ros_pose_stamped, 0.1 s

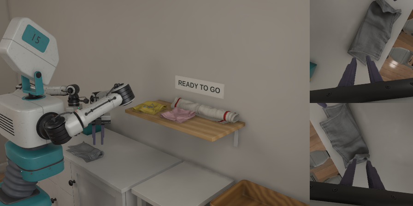R 403 13 132, 0 10 -100, 82 -57 -5, 30. L 398 225 127, -7 -11 -99, -82 -55 12, 30. Base. Camera -529 -1360 839, 68 68 -29, 71 -71 -1
right_pose: {position: {x: 0.4032, y: 0.0129, z: 0.1320}, orientation: {x: -0.885, y: -0.462, z: -0.024, w: 0.043}}
right_gripper: {position: 0.0301}
left_pose: {position: {x: 0.3983, y: 0.2250, z: 0.1269}, orientation: {x: 0.881, y: -0.468, z: -0.004, w: 0.064}}
left_gripper: {position: 0.0298}
base: {forward: 0.0000, left: 0.0000, turn_left: 0.000}

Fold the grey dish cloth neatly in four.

right_pose: {position: {x: 0.3942, y: 0.0103, z: 0.1328}, orientation: {x: -0.917, y: -0.397, z: -0.015, w: 0.034}}
left_pose: {position: {x: 0.3878, y: 0.2263, z: 0.1285}, orientation: {x: 0.913, y: -0.403, z: -0.013, w: 0.063}}
base: {forward: 0.0001, left: -0.0001, turn_left: 0.000}
